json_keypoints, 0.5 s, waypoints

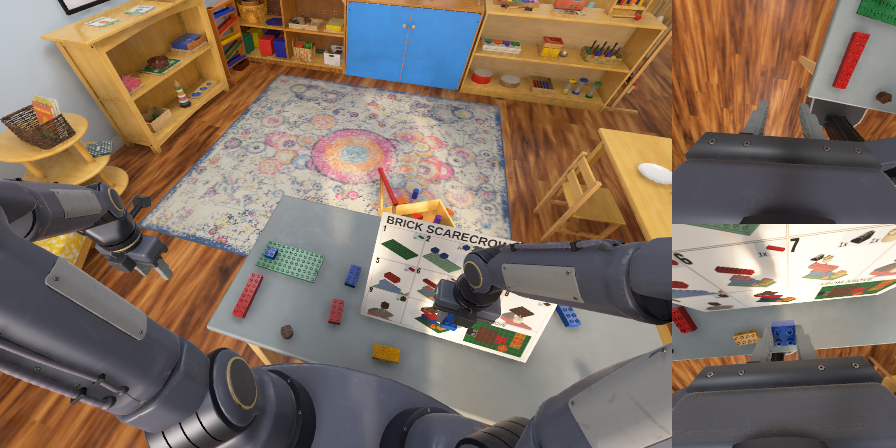R 319 -185 146, 0 0 -100, -11 -99 0, 31. L 279 487 187, 0 1 -100, 2 -100 -1, 45. Base. Camera 46 16 769, 61 12 -78, 20 -98 0
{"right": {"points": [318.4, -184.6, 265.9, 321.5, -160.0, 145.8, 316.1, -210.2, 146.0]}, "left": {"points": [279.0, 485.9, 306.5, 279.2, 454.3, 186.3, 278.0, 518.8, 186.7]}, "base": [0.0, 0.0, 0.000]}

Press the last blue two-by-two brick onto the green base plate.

{"right": {"points": [356.7, 15.3, 250.6, 359.1, 33.8, 130.7, 355.2, -2.2, 130.5]}, "left": {"points": [278.9, 486.2, 306.3, 279.2, 454.7, 186.1, 278.0, 519.2, 186.5]}, "base": [-0.1, 0.0, 0.000]}
